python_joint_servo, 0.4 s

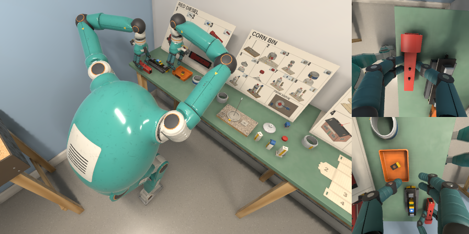R joints 146 39 -73 90 -66 99 87, 445 48 950, 1 1 -100, -100 1 -1, 34, tips 0 -27 146, 12 25 147, -12 25 147. L joints 141 96 -81 133 -63 93 64, 377 245 886, 0 0 -100, 100 -6 0, 20, tips 0 18 145, 12 -19 146, -12 -19 146. Torso joints 277. Base. Camera -225 -474 1588, 49 36 -80, 64 -77 4
right.servo_j([2.541, 0.677, -1.274, 1.576, -1.157, 1.729, 1.526])
right.gripper.move(0.034)
right.move_thumb(0.000, -0.027, 0.146)
right.move_index(0.012, 0.025, 0.147)
right.move_middle(-0.012, 0.025, 0.147)
left.servo_j([2.459, 1.683, -1.422, 2.320, -1.105, 1.629, 1.115])
left.gripper.move(0.020)
left.move_thumb(0.000, 0.018, 0.145)
left.move_index(0.012, -0.019, 0.146)
left.move_middle(-0.012, -0.019, 0.146)
torso.move(0.277)
base.move(0.000, 0.000, 0.000)

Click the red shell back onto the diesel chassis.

right.move_thumb(0.000, -0.026, 0.146)
right.move_middle(-0.012, 0.024, 0.146)
left.servo_j([2.463, 1.682, -1.417, 2.315, -1.099, 1.635, 1.115])
left.gripper.move(0.001)
left.move_thumb(0.000, -0.007, 0.133)
left.move_index(0.012, 0.000, 0.139)
left.move_middle(-0.012, 0.000, 0.138)
